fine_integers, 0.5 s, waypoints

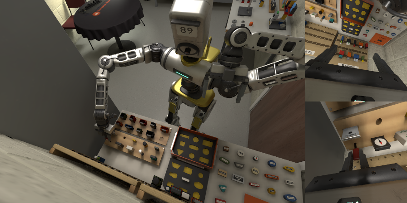R 590 -224 85, 33 11 -94, -32 95 0, 19. L 198 227 467, 49 21 -85, -40 92 0, 110. Base. Camera 565 285 969, -33 -43 -84, -64 76 -13
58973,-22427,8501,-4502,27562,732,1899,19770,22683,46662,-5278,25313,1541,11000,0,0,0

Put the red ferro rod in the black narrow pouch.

58959,-22415,11446,-4498,27561,740,1310,19774,22690,46635,-5279,25314,1540,11000,1,1,2
